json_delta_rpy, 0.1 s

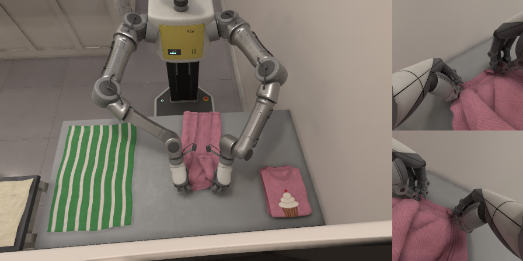R 793 -12 820, 11 21 -97, 99 -4 10, 0, tips 19 50 130, 26 65 135, 6 65 135, -11 60 131. L 804 115 820, 9 -21 -97, -99 4 -10, 0, tips 19 -52 131, 27 -63 136, 7 -59 134, -11 -56 132. Base. Camera 1020 -16 1844, -44 6 -89, 7 100 3

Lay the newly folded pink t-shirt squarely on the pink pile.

{"right": {"position": {"x": 0.7, "y": 0.1, "z": 3.0}}, "left": {"position": {"x": 0.4, "y": 0.1, "z": 3.0}}}
